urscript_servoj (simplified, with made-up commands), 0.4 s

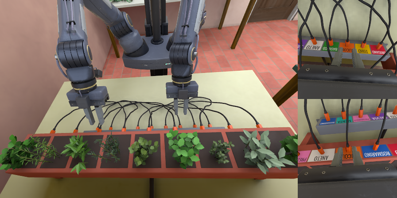R joints -3 38 1 77 -30 45 17, 643 -224 186, 41 -1 -91, 1 100 0, 24. L joints -35 45 -25 95 -19 26 31, 574 81 114, 41 0 -91, 1 100 0, 24. Torso joints 504. Base. Camera 868 2 583, -61 -9 -78, -1 99 -10
right: servoj([-0.0469, 0.6595, 0.0167, 1.3469, -0.5254, 0.7770, 0.3018])
right: rq_move(200)
left: servoj([-0.6154, 0.7915, -0.4365, 1.6554, -0.3380, 0.4525, 0.5468])
left: rq_move(200)
set_torso([0.504])
set_base([0.000, 0.000, 0.0000])

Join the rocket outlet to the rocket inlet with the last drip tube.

right: servoj([-0.0711, 0.4996, 0.0209, 1.4694, -0.5165, 0.8236, 0.3080])
right: rq_move(114)
left: servoj([-0.7731, 0.5566, -0.4948, 1.7851, -0.3784, 0.5915, 0.5848])
left: rq_move(107)
set_base([0.000, 0.000, -0.0001])
